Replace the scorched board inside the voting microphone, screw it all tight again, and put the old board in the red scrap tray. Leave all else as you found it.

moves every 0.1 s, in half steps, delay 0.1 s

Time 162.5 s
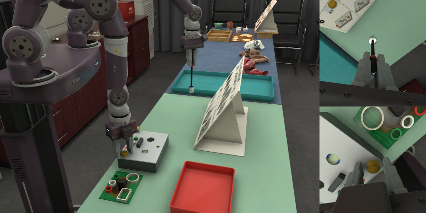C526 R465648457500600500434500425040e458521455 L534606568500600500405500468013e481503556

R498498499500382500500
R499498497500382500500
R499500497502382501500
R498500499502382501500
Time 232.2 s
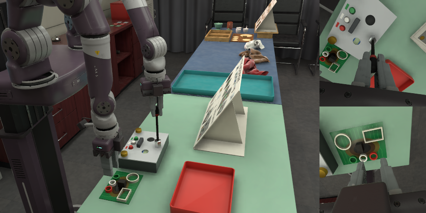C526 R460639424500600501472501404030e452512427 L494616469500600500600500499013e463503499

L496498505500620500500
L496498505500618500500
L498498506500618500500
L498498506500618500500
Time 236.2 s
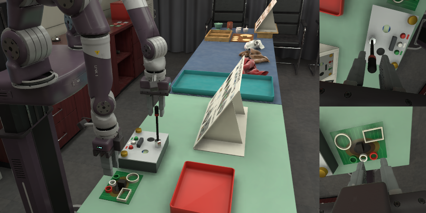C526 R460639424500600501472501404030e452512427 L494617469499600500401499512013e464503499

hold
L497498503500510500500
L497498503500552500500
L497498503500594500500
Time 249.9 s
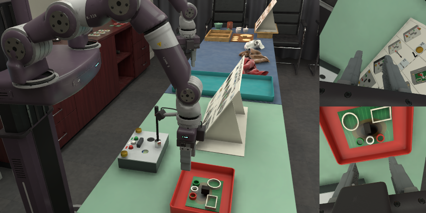C526 R516629424501600500472500404060e476513432 L527602553500600500598500518039e477496548

R479486504
R491496501
hold
hold
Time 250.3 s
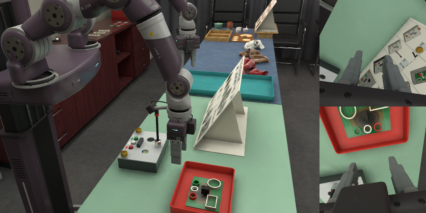C526 R512627425500600500472500404060e475510432 L528602553500600500598500518039e477496548

hold
hold
hold
hold
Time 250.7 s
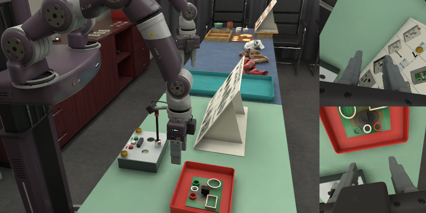C526 R512627425500600500472500404060e475510432 L528602553500600500598500518039e477496548

hold
hold
hold
hold
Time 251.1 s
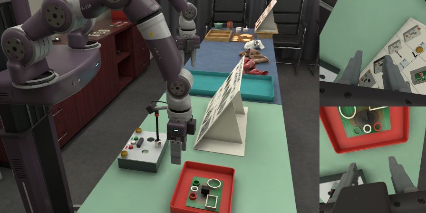C526 R512627425500600500472500404060e475510432 L528602553500600500598500518039e477496548

done
